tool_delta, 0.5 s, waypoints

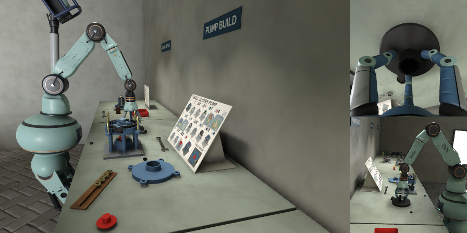R -278 357 1369, 0 100 0, 73 0 69, 61, tips 0 -37 147, 33 19 147, -34 19 147. Base. Camera 1258, 0 22 98, 100 -1 0

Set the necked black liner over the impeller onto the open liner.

R500500500500500500470t500529491i467481486m534481486
